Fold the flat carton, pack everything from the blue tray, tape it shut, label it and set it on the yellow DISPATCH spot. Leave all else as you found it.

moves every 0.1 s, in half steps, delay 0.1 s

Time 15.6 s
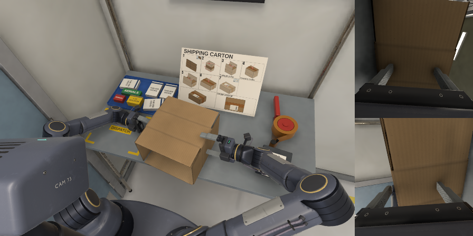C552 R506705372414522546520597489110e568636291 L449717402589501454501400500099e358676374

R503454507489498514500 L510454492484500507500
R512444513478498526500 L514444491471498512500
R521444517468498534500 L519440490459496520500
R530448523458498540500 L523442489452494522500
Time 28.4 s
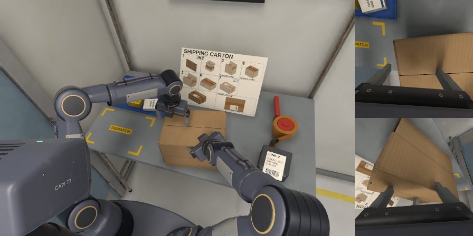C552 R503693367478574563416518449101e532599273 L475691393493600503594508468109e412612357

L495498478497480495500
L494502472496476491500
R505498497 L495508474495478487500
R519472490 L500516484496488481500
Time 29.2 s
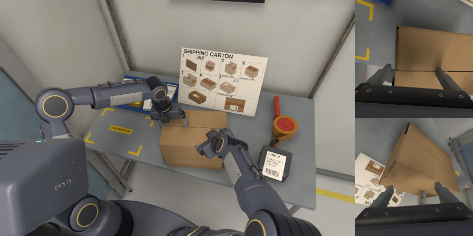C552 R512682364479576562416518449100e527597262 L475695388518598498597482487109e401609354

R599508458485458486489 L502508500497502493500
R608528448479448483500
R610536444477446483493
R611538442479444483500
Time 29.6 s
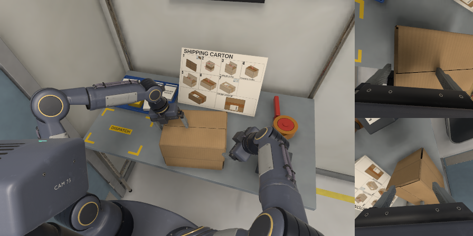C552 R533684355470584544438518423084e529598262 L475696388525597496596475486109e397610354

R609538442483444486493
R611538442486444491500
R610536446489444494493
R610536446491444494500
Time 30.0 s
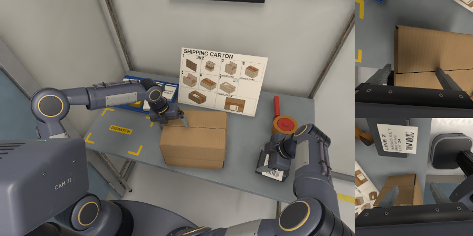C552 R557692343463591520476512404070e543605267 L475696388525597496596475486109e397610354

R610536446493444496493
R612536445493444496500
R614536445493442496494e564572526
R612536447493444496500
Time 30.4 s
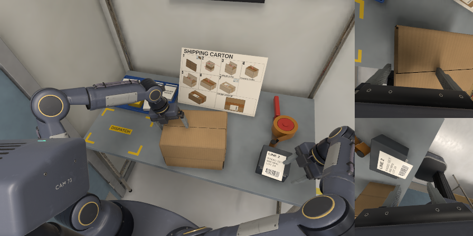C552 R582699332461592500518507402057e557617273 L476696388525597496596475486109e397610354

R612536447491444496493
R612536449491444496500
R614534449493444494500
R580524464495460495500
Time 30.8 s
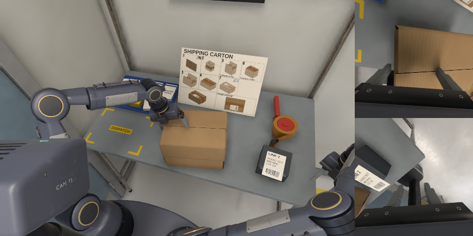C552 R606707320466592480556503417050e569633279 L476696388525597496596475486109e397610354

R530510486
R505502497497496497500
hold
hold
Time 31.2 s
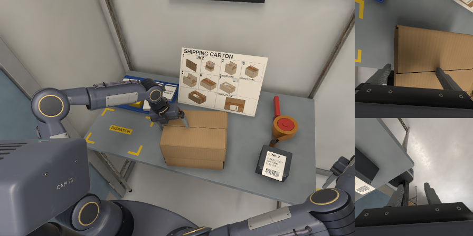C552 R614709317470592474566500425050e571640283 L476696388525597497596475486109e397610354

R498498500
hold
hold
R498498502
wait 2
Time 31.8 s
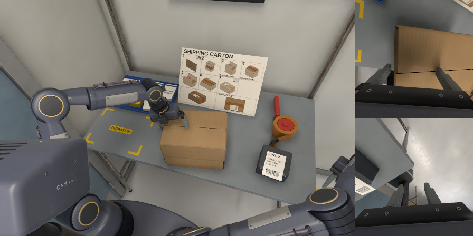C552 R614709317471592474566500425050e571640284 L476696388525597497596475486109e397610354

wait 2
R498496500 B500499502
L498506498 B501498503
L498504498500502502500 B501497505
L499504496500504502500 B501497506
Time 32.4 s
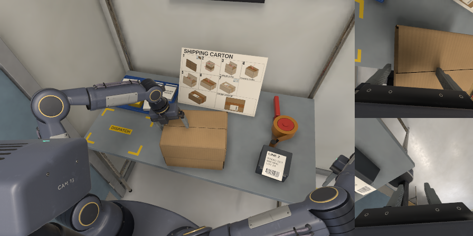C552 R614709319471592474567500425050e572640285 L476696388525597497596475487109e397610354

L501504496502504502500 B502496507
L499504496502504502500 B502495508
L501504496500504502500 B502494510
L501504494500504502500 B503494511
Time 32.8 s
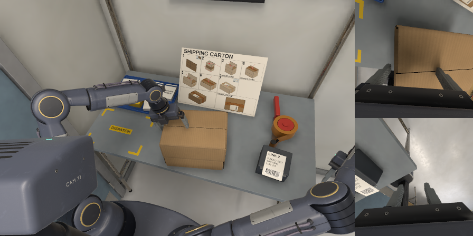C552 R615709323471592473568500427050e573640287 L476696387525597497596475486109e397610353

L502504492500506502500 B503493513
L503504495500506502500 B503492514
L502504492501506504500 B504491515
L502504492501508504500 B504491516
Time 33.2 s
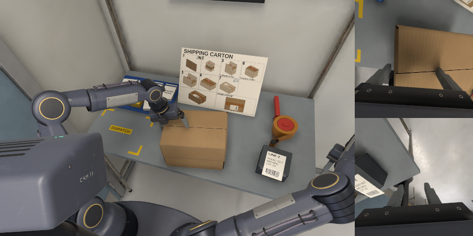C552 R616709330472592472571500430050e576640293 L476696387525597496596474487109e398610352

L504504491500508502500 B504490517
L504504491500508502500 B504489518
L505504489500508502500 B505489519
L505504489500508502500 B505489520
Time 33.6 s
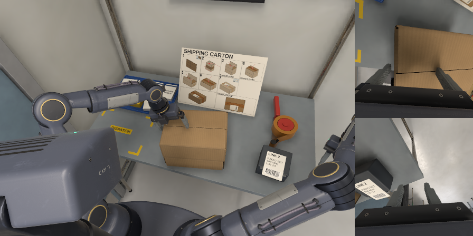C552 R618709339474592471575500434050e579640300 L476696388525597496596475486109e399610350

L505504489502508502500 B505488521
L505502489502508502500 B505488521
L506502489500510502500 B505487522
L506504489500510502500 B505487523
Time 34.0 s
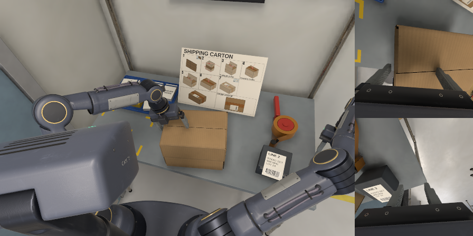C552 R619709351476592469579500439050e583640309 L476696387525597497596474487109e400610348

L507504487501510504500 B506487523
L507504487500510502500 B506486524
L507504487500510502500 B506486524
L507504487502510502500 B506486524
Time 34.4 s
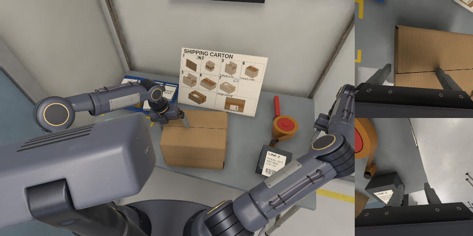C552 R619709364478592467583500445050e586640319 L476696388525597496596474487109e402611346

L507504485500510502500 B506486525
L507504487500510502500 B505486524
L505502485500510502500 B506486525
L507502485500510502500 B506486525
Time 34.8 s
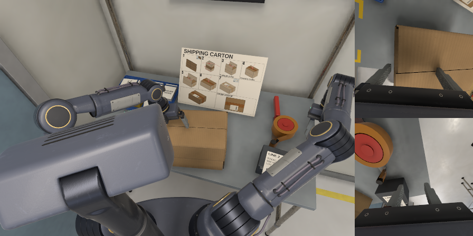C552 R618709377481592466587500451050e589640330 L476696388525597497596474486109e404611343

L507504487500510502500 B506486525
L505504487502510502500 B506486524
L505504485501510504500 B506486524
L505504487499510504500 B506486524
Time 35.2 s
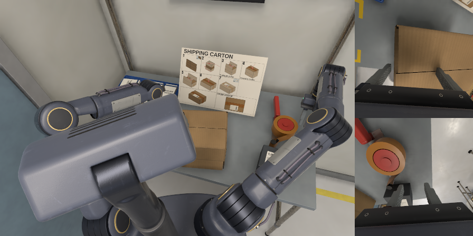C552 R617709390483592464590500457050e591640341 L476696388525597497596474487109e406611341

L507504487500510502500 B505487523
L507504487500510502500 B505487522
L505502487502510502500e502506509 B505487522
R498498498 L507502487502510502500 B505487522
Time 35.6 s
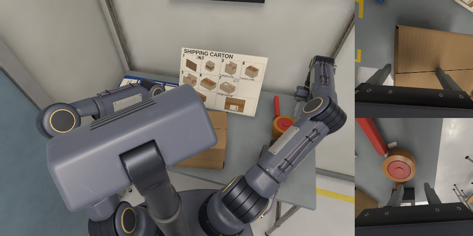C552 R614709402486592463593500464050e592640352 L476696387525597496596475487109e408611339

L506504489500508502500 B505488520
L505504489500508502500 B505489519
L506502489500508502500 B505490519
L505502489502508502500 B504490518
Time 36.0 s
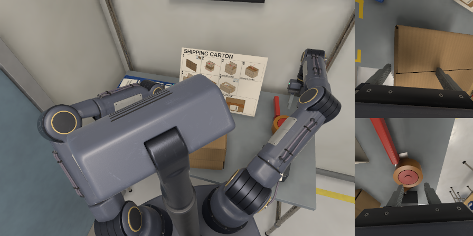C552 R611709413488592462595500470050e592640361 L476696388525597497596475487109e409611338

L504504491502508502500 B504491516
L504504491500506502500 B504491515
L502504492500506502500 B503492514
L502502492 B503492513
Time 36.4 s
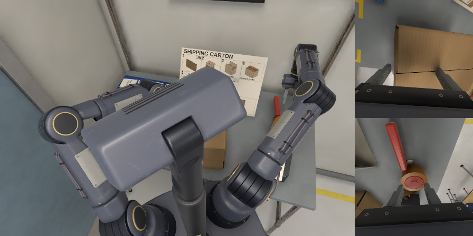C552 R608709422490592462597500474050e592640369 L476696388525597497596474487109e410611336

L502502492501504504500 B503493512
L501504494499506504500 B502494511
L501504496500506502500 B502495509
L501504494 B502495508
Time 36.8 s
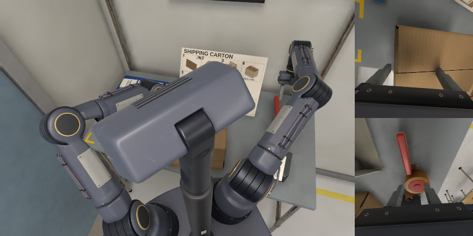C552 R606709428491592462597500478050e591640375 L476696388525597496596475487109e411611335

B502496507
L499502496500502502500 B501497505
B501498503
L498502498
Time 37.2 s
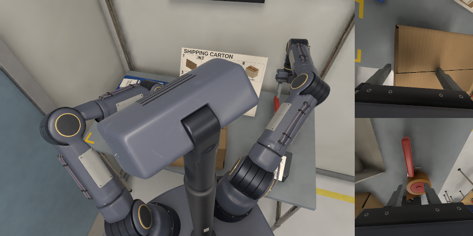C552 R605709431492592461598500480050e591640378 L476696388525597496596475487109e412611335

hold
hold
R489544494 L498498498500500500500
R480590489500498500500
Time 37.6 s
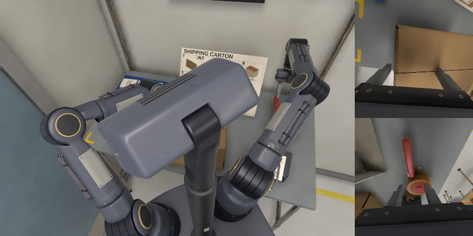C552 R604710431492592462598500480050e591640378 L476696388525597496596475487109e412611335

R481606475 L498502498
R487598464
R491576465
R493552474502500500460
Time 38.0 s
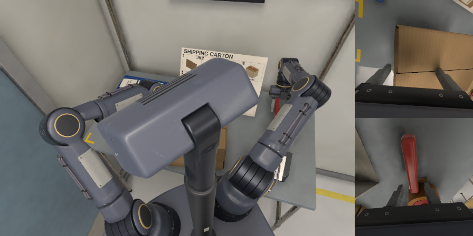C552 R601732426492592461598500481050e594644378 L476695387526597496596474487109e412611334

R497528485502500500460
R499508494500500500460e507508497
R498498498500500500460
R498496498500500500469
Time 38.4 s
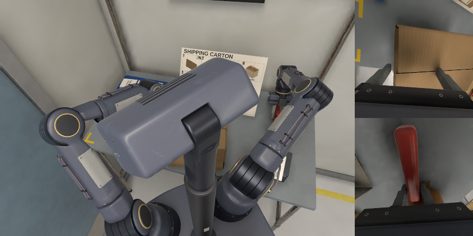C552 R600738423492592461598500481024e595646377 L476695387526597496596474487109e412611334

hold
R498490498
R500454498
R501412496
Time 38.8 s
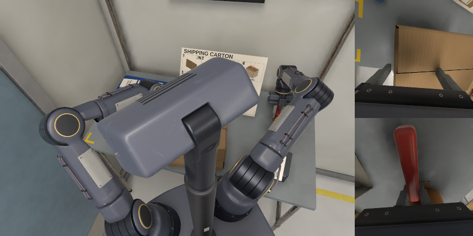C552 R600737423492592462598500481022e596646377 L476695387526597496596474487109e412611334

R500386490
R501374484
R505374479e487446464
R505382479e489454467
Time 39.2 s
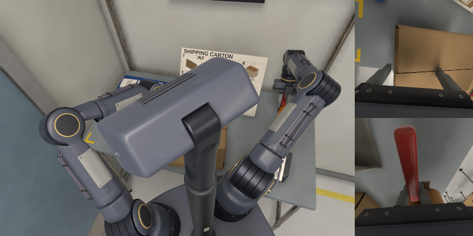C552 R601712421492592462598500481022e593633371 L476695387526597496596474487109e412611334

R503426484
R499474494
R498496498498500500500
hold
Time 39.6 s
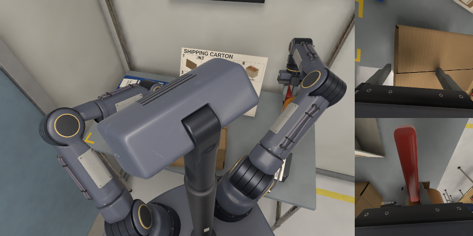C552 R602700419492592462598500481022e591626366 L476695387526597496596474487109e412611334

hold
L500502500
L499502504 B499501500
L501502506 B497502500
R497496495496500499500 L503502507 B496503501
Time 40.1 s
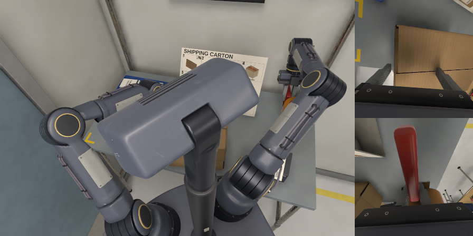C552 R602700419492592462598500481022e591626366 L476695388526597496596474487109e412611335

L502502509 B496503501
R498496498498500500500 L503504513 B495504501
L505504515 B493504501
L504502517 B492505501
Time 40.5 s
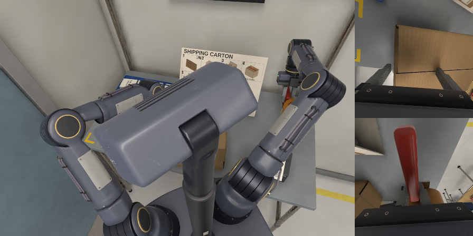C552 R601700417493592461598500481022e590626365 L476695388526597496596474487109e412612334

L506502518 B492506501
L506502520 B492507501
L507502524 B491507501
L507502526502502502500 B489507501
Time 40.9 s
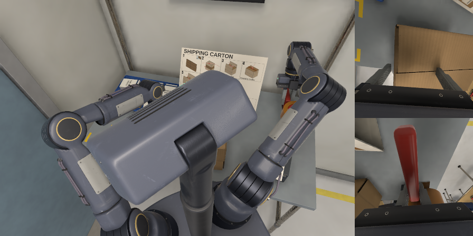C552 R599700413493592462598500481022e589626361 L476695387526597496596474488109e412614333

L509502526 B489508501
L510502527 B488509502
L510504531 B488509502
L508504530 B487509502
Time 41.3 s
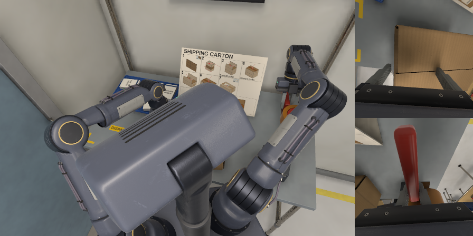C552 R597700408493592462598500481022e587626355 L476695388526597496596474487109e413616331

L510504531500502502500 B487509501
L509504533 B487510502
L510502531 B487510502
L509502533 B486510502
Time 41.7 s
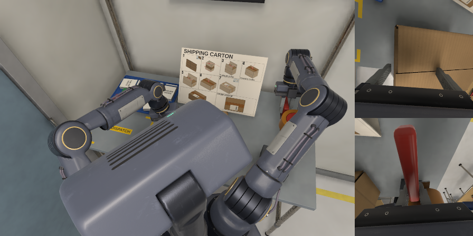C552 R594700402493592462598500482022e584626349 L476695388526597496596474487109e414620330

L509504533 B486510502
L509504533 B487510502
L509504533502502502500 B487509501
L509504533 B486509501
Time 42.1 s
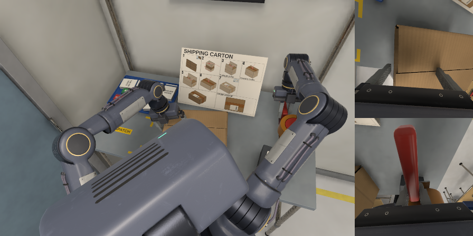C552 R591700395493592461598500483022e582626343 L476695388526596496596474487109e416624327

L509504533 B486510502
L510504531 B487510502
L508504528 B488509502
L508504530 B488508502
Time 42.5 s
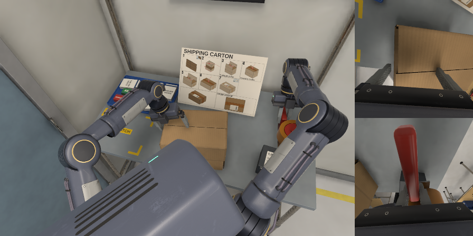C552 R588700389493592461599500483022e579626336 L476695388526597496596474487110e419628324

L508504528 B488508501
L507504526 B489508501
L507504522500502502500 B490508501
L507504524 B490507502
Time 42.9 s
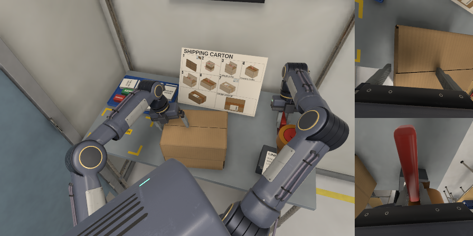C552 R586700383494592461599500483022e577626331 L476695388526597496596474487109e422632322

L505504522 B491507502
L504504517 B492506501
L502504517502500502500 B493505500
L501504515 B494504501
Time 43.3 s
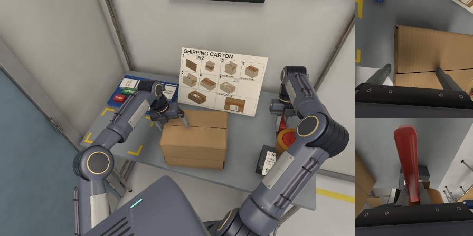C552 R584700379494592461599500484022e575626326 L476695388526596496595473487110e426637320

L501504513 B494504501
L502504511 B495504501
L499504506 B497503500
L497504503 B498502500
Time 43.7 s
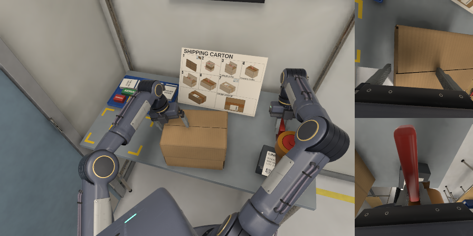C552 R583700376494592461599500484022e574626324 L476695388526596496596474487109e428640318

L498506502
hold
L496504499
hold
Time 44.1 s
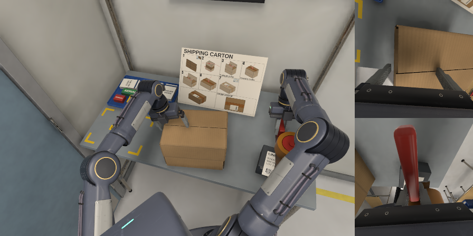C552 R583700376494592461599500484022e574626323 L476695388526596496596473487109e429641318

hold
R498464500506526493500 L499502496500500500500
R498434502511552486500 L499506496
R498420502514560483500
R498422502514562483500
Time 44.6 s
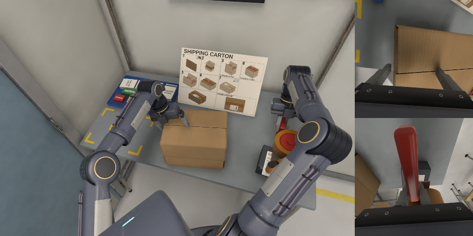C552 R582694376491594467594496465022e573622320 L476695388527596496595473487109e429641318

R500422502514560485500
R500422502514560485500
R500422502514562483500
R500424502514560483500
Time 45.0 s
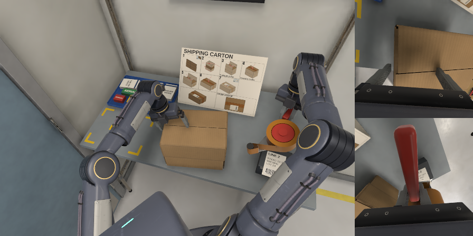C552 R582677377492598483566493425022e567612311 L476695388527596496595473487109e429641318

R500422500513560480500
R500426500509558475500
R498430498507556469500
R497436495504554462500
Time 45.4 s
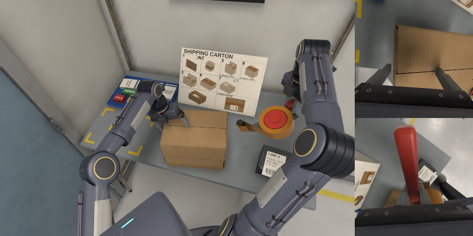C552 R583662378503600495526494404022e561605305 L476695388527596496595473487109e429641318

R491440494502546455500
R485446493501532451500e485496503
R475456494501502449500
R466468497501476449500
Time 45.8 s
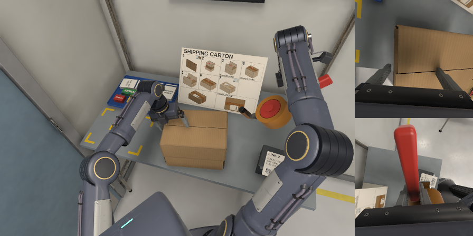C552 R581649378534594492491495401022e556603304 L476695388527596496595473487109e429641318

R461482500501458457500
R461492500502448464500
R463500502504446470500 L498504498
R462504504507444477500
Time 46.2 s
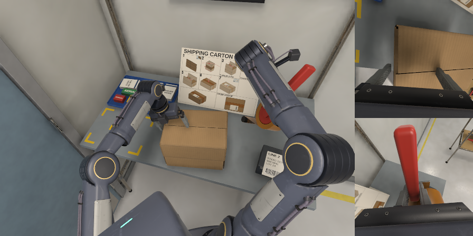C552 R574646378565576508517497401022e553599296 L476695388527596496595473487109e429641318

R462506506508444481500
R460508506510442484500
R458512505512440484500
R460512506513442487500
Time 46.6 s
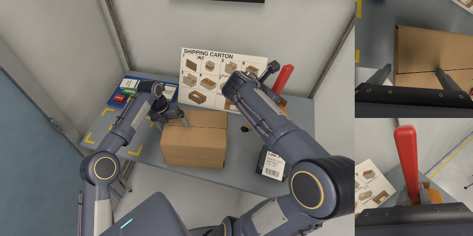C552 R566648380565563542556497417022e551595282 L476695388527596496595473487109e429641318

R460512506513442487500
R458510503513442487500
R457510501513442487500
R457510501513444487500
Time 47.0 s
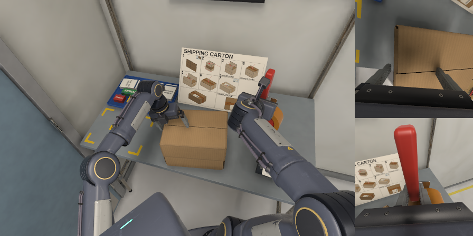C552 R557651382545550574586497449022e547595267 L476695388527596496595473487109e429641318

R451518501511452488500
R447528501506462491500
R446530503503478495500
R452526504
